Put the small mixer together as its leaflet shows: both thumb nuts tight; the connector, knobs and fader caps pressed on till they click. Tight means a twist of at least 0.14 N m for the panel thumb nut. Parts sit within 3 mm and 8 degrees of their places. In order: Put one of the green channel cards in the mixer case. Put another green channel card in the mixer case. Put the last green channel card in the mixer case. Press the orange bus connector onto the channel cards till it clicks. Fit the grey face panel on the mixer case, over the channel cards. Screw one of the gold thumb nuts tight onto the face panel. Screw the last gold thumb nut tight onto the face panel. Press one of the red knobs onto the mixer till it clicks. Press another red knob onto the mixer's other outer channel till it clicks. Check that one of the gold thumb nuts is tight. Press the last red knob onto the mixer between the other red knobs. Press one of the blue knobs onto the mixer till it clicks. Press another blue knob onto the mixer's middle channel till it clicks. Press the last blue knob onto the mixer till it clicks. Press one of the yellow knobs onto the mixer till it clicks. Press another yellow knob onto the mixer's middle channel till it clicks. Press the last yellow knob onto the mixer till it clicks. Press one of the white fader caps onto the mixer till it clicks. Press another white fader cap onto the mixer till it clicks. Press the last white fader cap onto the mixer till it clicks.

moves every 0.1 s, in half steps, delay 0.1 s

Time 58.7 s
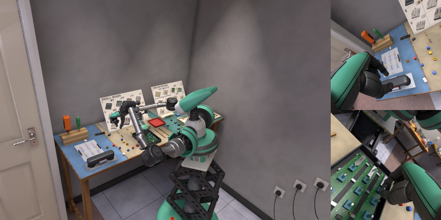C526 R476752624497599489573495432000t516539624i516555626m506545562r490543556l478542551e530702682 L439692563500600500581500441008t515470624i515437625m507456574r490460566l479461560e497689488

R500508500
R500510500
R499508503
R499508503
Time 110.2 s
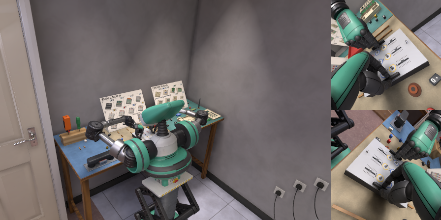C526 R495753645505600501426504433000t516540624i516557625m507545563r489543556l478542551e588704636 L468753623502600500424501435000t515462624i516444625m507455563r490458556l478458551e406688537

Rt500508497
hold
R500500500t501509497
hold
Rt500505499i500497499 Lt501495499i501505499
Rt499500500i500499500 Lt501500500i500501500
Rt500499500i500501500 Lt500501500i500499500
Rt500498500i500502500 Lt500501500i500498500
Rt500498500i500502500 Lt500502500i500498500
R500500500t500497500i500503500 Lt500502500i499497500
Rt500490500i499508500m500498503r500500503l500499503 Lt500505500i499493500m500501504r500500503l500502503
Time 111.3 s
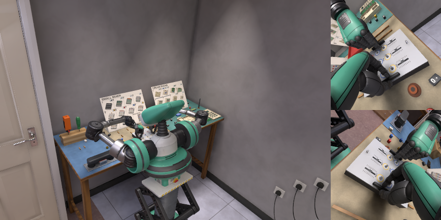C526 R496753645505600501426504433001t515537625i516560625m507545563r489543556l478542551e588705636 L468753623502600500424502435001t515465625i516443625m507455563r490458556l478458551e406688537

Rt500489500i499509500m500499504r500499504 Li499492500r500501504
Ri499506500m500499507r500498507l501498506 Li499492500m499501507r500503504l501502506
Rl501499503 Li499494500m499500505r500501505l501500504
Rt500498500r500501503l500500503 Lm500499504r500501505l501500502
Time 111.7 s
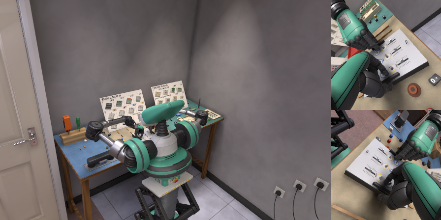C526 R496753645505600501426504433015t515526625i515569625m507543569r490541562l478540556e588705636 L468753622502600500424502435008t515469625i515435625m506457569r490460561l478460556e406688537

Rm499500502r500500502l500500502 Lm500500502r500500504l500500502
Rm499500502r500500502 Li499500501m500500502
Rm500500502l501500501 Li500501501m500500502l500500502
Rm500500502r500499501l501500501 L500492500i500502501m500500502r500500501
Rm500500502 L500482500i500502500e502484496
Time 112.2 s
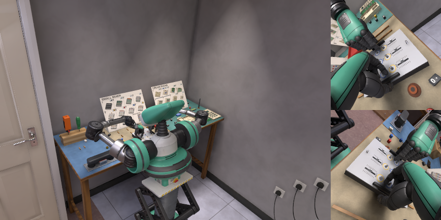C526 R496753645505600501426504433016t515525625i515569625m506543572r490541565l478540558e588705636 L468753622502600500424502435010t515469625i515433626m506456573r490460565l478460558e406688537

R500494500 L493460497500496500500i500503500l501501501
R500484500m500501501r500500501l500499501 L482438488500492500500i500503500
R492470491 L459424470500482500500
R475456480 L429422449500468500500i500501499e477454410
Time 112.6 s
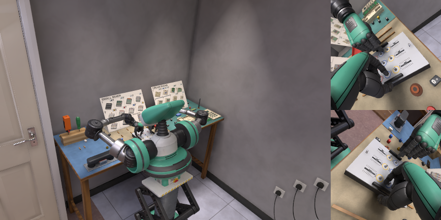C526 R496752645505600501426504433016t515525625i515569625m506543573r490540566l479539559e588704636 L467746622502600500426502433008t515469625i515435626m507456574r490460566l479461560e406684534

R452456462498502501500e469482515 L407428434500458500500e477452384
R425468446499504503500 L398434428500454500500
R406484432499506503500 L397438426498452501500
R397496426498506504500 L396440427497452499500
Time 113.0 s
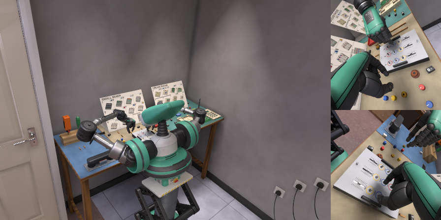C526 R487744639504600501425504434016t515525625i515569625m506544574r490540566l478539560e582702639 L450731610502600502446502416007t515469625i515437625m506456574r490460566l479461560e402676513

R396498424498506504500e418492524 L396438427497452499500e501502387
R396498424499506506500e412488519 L394440425497452502500e506508396
R397500426499506506500e409488514 L396438424497452502500e511514407
R400504427499506506500e407492508 L396440424498452501500e507532422
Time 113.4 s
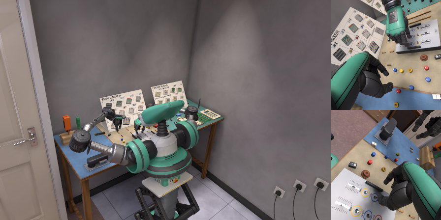C526 R466744624503600501422503437016t515525625i515569625m506544574r490540566l478539560e566700644 L429719595501600502476502403008t515469625i515437625m506456574r490460566l479461560e401676490

R414518437498506504500e418498503 L396440427497452499500
R433534453 L393440426496450500500
R461544473499502503500 L396440427496452500500e507528460
R483538489 L396438427497452502500e505526471
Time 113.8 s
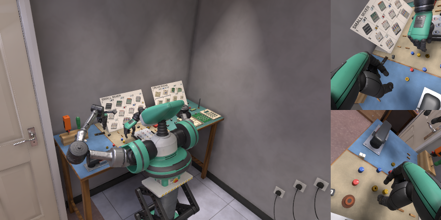C526 R449747611501600500420501440016t515525625i515569625m506544574r490540566l478539560e549699644 L409707581501600501510501400008t515469625i515437625m506456574r490460566l479461560e403683475

R497524499 L403444432497454502500e502522482
L416450440497460502500
L435464454498470501500
R500498500 L454474470498480501500
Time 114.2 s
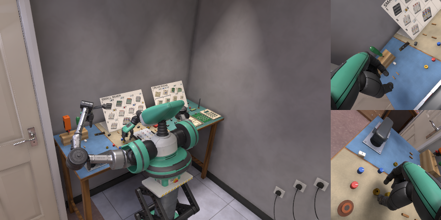C526 R447753610500600500420500441016t515525625i515569625m506544574r490540566l478539560e547702645 L390696567500600501540501408008t515469625i515437625m506456574r490460566l479461560e404688470

L475486483498488501500
hold
L497498499
R500500500
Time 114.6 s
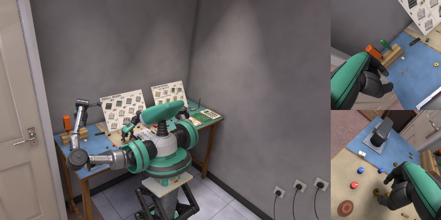C526 R447753610500600500420500441016t515525625i515569625m506544574r490540566l478539560e547701645 L383692563500600501549501413008t515469625i515437625m506456574r490460566l479461560e404688469

hold
hold
R500504500
R500508500
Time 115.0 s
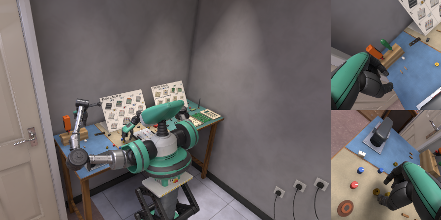C526 R447753610500600500420500441016t515525625i515569625m506544574r490540566l478539560e547702645 L383692563500600500549500413008t515469625i515437625m506456574r490460566l479461560e404688469

R503518501
R503524501
R503530501500502500500
R501528502
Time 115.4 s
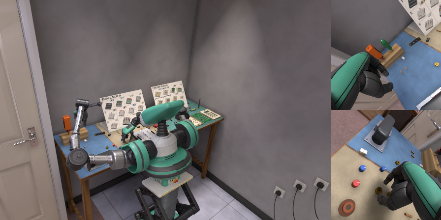C526 R447757610500600500420500441016t515525625i515569625m506544574r490540566l478539560e547703645 L383692563500600500549500413008t515469625i515437625m506456574r490460566l479461560e404688469

R501522502
R500512500
R502506499
hold
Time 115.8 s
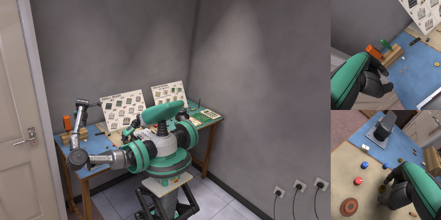C526 R447761610500600500419500441016t515525625i515569625m506544574r490540566l478539560e547705645 L383692563500600500549500413008t515469625i515437625m506456574r490460566l479461560e404688469

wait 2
Rt500506500i500495500
hold
Rt500505500i500495500
Rt500505500i500495500
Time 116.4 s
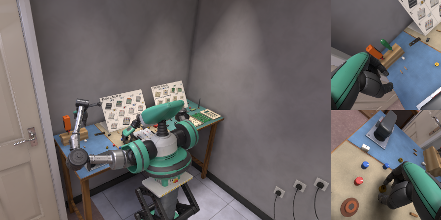C526 R447761610500600500419500441011t515529625i515566625m506544574r490540566l478539560e547705645 L383692563500600500549500413008t515469625i515437625m506456574r490460566l479461560e404688469

Rt500505500i501495500
Rt500505500i501495500
R500500500t500502499i500497499
Rt501506498i501493498m500500498r500500497l501501498
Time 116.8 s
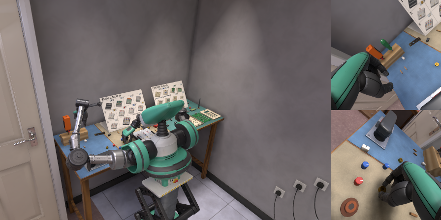C526 R447761610500600500419500441005t515533625i515562626m506544574r490540566l478539560e547705645 L383692563500600500549500413008t515469625i515437625m506456574r490460566l479461560e404688469

R500494500t501507497i501492497m500500497
R500482500t500509498i501492498m500500497r500500497l501500497
R505462508500492500500m500500497r500500497l500500498e504484500
R514442525500480500500m500500497r500500497l500500498e510482501
R530440557503458501500t501508498m500500497r500500497l500500498e510492501
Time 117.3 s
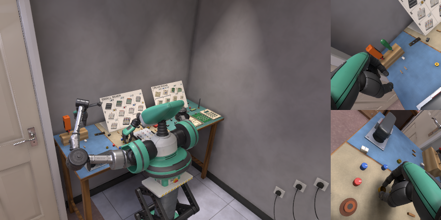C526 R447758611500600500420500440004t515534625i515561626m506544570r490540563l479539557e547704645 L383692563500600500549500413008t515469625i515437625m506456574r490460566l479461560e404688469

R549460590502432499500m500500497r500500497l501501498e503510501
R562480615502412499500t500503499i500497499m500500497r500501497l501501498e484514498
R567490621502404499500t499497502i499503502m500499507r500500506l500499505e465508497
R563494612502408499500t500499502i500501502e453500494
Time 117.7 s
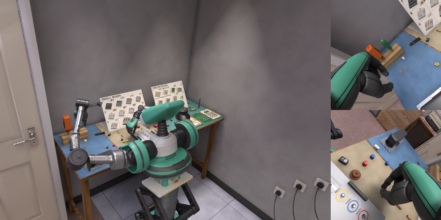C526 R456748627499600500451500413000t515541623i517554624m507544567r490540559l479540554e548704645 L383692563500600500549501413008t515469625i515437625m506456574r490460566l479461560e404688469

R554494598502418499500t500501501i500499501e448494493
R542494575502438496500t500505500i500495500
R525498546502462496500t500504499i500496499
R512500518t501508497i502492497m500500497r500501498l501501498
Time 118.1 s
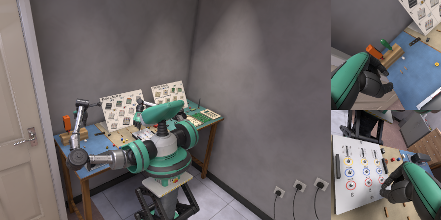C526 R466747646499600499505499400000t515541625i516554626m507543574r490540566l478539559e539704644 L383692563500600500549500413008t515469625i515437625m506456574r490460566l479461560e404688469

Rr500500497 L502498499
Rt501505499i501495499m500500497r500500497l501500497
R500498500500500500500t500505499m500500497r500500497l500500498 Lt500502500i500499500
R500492500m500500497l500500498 L502504503500494500500t500506500i500494500
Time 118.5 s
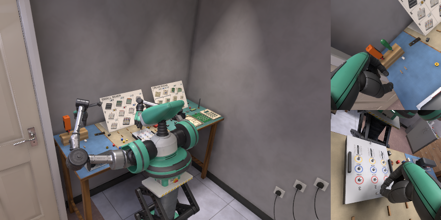C526 R468746649500600500512500401000t515542624i517553626m507543571r490540563l479539557e538703643 L383692563500600500549500413008t515469625i515437625m506456574r490460566l479461560e404688469

R500480500r500501498l500501499 L505512508500488500500
R506456501500508500500l500501499 L515526516500474500500
R512432504500520500500 L524540525500456500500
R529420512500544500500m500501500 L534556538500438500500
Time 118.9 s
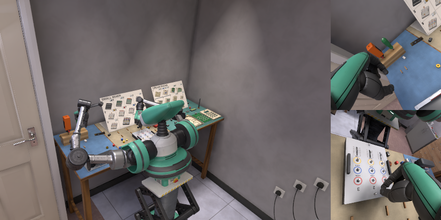C526 R468742649500600499510499401000t515542625i517553626m507543568r490541561l479540555e538702643 L384695565500600500556500417016t515475625i515431625m506456574r490460566l479461560e404688470

R546422520498570501500t501505498e594472508 L542568549500424500500
R560428526498590501500i501496498e624476503 L548576555500414500500
R563432528497596499500t500504498e629482493 L550580558500410500500e492438605
R562438526497596499500e624488482 L548584559500408500500e498440630
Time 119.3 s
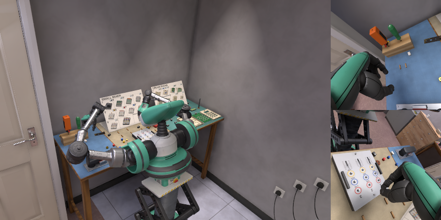C526 R476727652499600501467500405000t515542624i517553626m507544568r490541561l478541555e555697644 L392708573500600500589500454016t515475625i515431625m506456574r490460566l479461560e402682480

R561436525498596501500i500496499e617488474 L544582557500406500500e505452644
R561440525498596501500e610492467 L546584556499408498500e518464653
R561438525497596502500 L548582555500408500500e531474651
R561438525497596502500 L546586553500412500500e542484642
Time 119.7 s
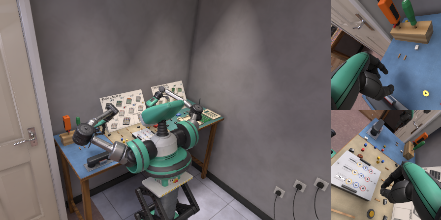C526 R488715658500600501415500447000t515542624i517553626m507544568r490541561l479541555e578695640 L401725585500600500599500517016t515475625i515431625m506456574r490460566l479461560e403672507

R560438523498596501500 L543592551500416500500e543506629
R560438523497594499500 L531588540503436501500e530526597
R557440522497594499500 L518580524503462501500e513536561
R552444518498586501500 L507562507502484499500
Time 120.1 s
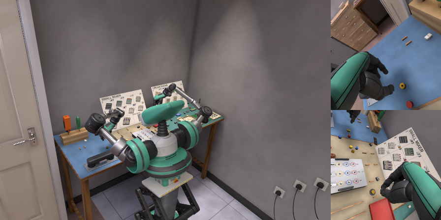C526 R501703663500600500401500511000t515542624i517553626m507544568r490541561l479541555e593694633 L410743595500600499574501567016t515475625i515431625m506456574r490460566l479461560e410673533

R543454515500572500500 L503542501
R532466513499552498500 L500520500
R520478509499534498500t501503499
R510490505499518498500i501497499
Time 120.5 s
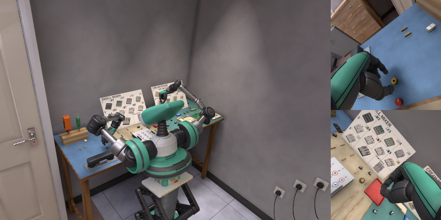C526 R510694667499600500419499559000t515542624i517553626m507544568r490541561l479541555e596693630 L410752596500600500569500572016t515475625i515431625m506456574r490460566l479461560e410677537

hold
hold
hold
hold
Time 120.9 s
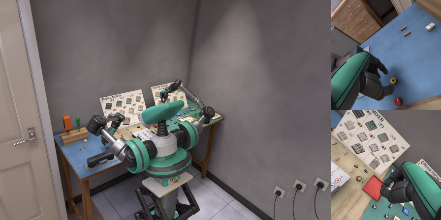C526 R511692667500600500424500565000t515541624i517553626m507544568r490541561l479541555e596693630 L410753596500600500570500572016t515475625i515431625m506456574r490460566l479461560e410677537

L499504498
L500508496
L500520496
L500528496500498500500
L501534497
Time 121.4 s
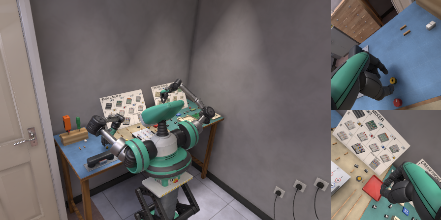C526 R511692667500600500424500565000t515541624i517553626m507544568r490541561l479541555e596693630 L410755596500600500570500572016t515475625i515431625m506456574r490460566l479461560e410678537

L502530499
L500522500
L500514500
L500506500
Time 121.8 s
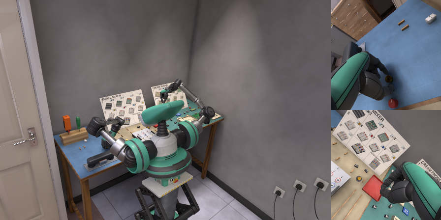C526 R511692667500600500424500565000t515541624i517553626m507544568r490541561l479541555e596693630 L410761595500600500569500572016t514475625i515431625m506456574r490460566l479461560e409681538

hold
Lt501500500
Li500501501
hold
Lt501495500i500504500
L500502500500500500500t500495500i500506500
L500500500t500495500
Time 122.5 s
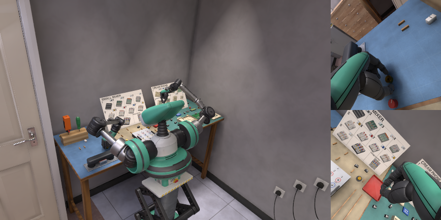C526 R511692667500600500424500565000t515541624i517553626m507544568r490541561l479541555e596693630 L410761595500600500569500572015t515474624i515432626m506456574r490460566l479461560e409681538

Lt499496500i500507500
Lt500496500i501508499
Lt500495500i501509499
Lt500495500i501504499
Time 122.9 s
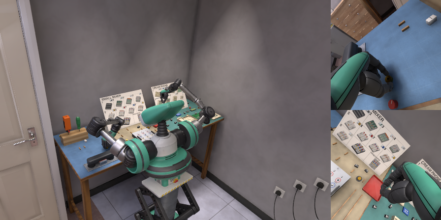C526 R511692667500600500424500565000t515541624i517553626m507544568r490541561l479541555e596693630 L410761595499600500569501573006t515468625i515437626m506456574r490460566l479461560e409681538

Lt500497499i501506498r500500499l500500499
Lt500493497i501510497m500500497r500500497l500500498
Ll501500497
Lt501492498m500500497r500500497
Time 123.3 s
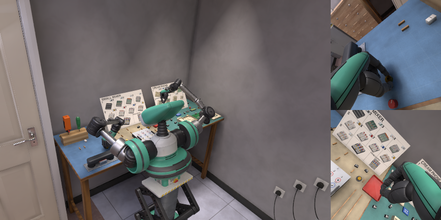C526 R511692667500600500424500565000t515541624i517553626m507544568r490541561l479541555e596693630 L410761595500600500569500572005t515467624i515438626m507456572r490460564l479461558e409681538

L502498499m500500497r500500497l501500497
L502490499m500500497r500500497
L503476501
L507454503500504500500m500500497r500499497l500499498e508472495
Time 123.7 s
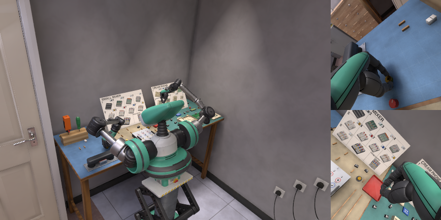C526 R511693667500600500424500565000t515541624i517553626m507544568r490541561l479541555e596693630 L410759595500600500569500572005t515467625i515439626m507456569r490460561l479461555e409681538

L519436504500510500500
L553436511500526500500
L587452520500540500500m500500498r500499499l500499499
L612474530500552500500
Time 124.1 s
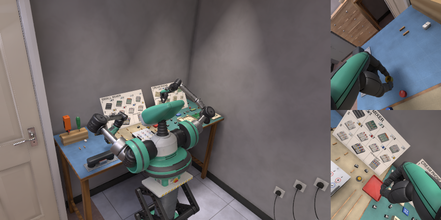C526 R511692667500600500424500565000t515541624i517553626m507544568r490541561l479541555e596692630 L417748597500600500577500564005t515467625i515439626m507456566r490460559l479460553e411675537

L622488533500558500500e542480539
L626498533500560500500r499499499e547482543
L627498530500560500500e550486544
L627498530500560500500e550492544
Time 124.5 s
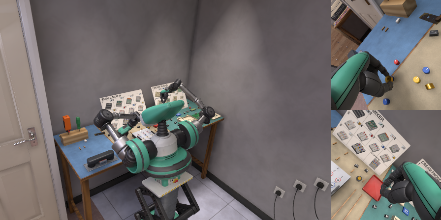C526 R511693667500600500424500565000t515541624i517553626m507544568r490541561l479541555e596693630 L441746603499600500596501529005t515467625i515439626m507456565r490458558l479459552e419671544

L626500528499560498500e552496543
L625500531501560497500e555496541
L625500531502560499500e553506542
L624500529500560500500e539534546
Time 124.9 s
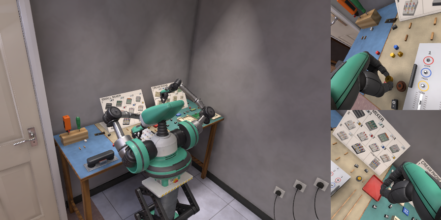C526 R511693667500600500424500565000t515541624i517553626m507544568r490541561l479541555e596693630 L467746609499600500599501487005t515467625i515439626m507456565r490458558l478459552e430669553

Rt500503498 L618500528500558500500e525566550
L602502525501550497500e519576547
L582500523501540497500e520562535
L556500516502528499500e519536521
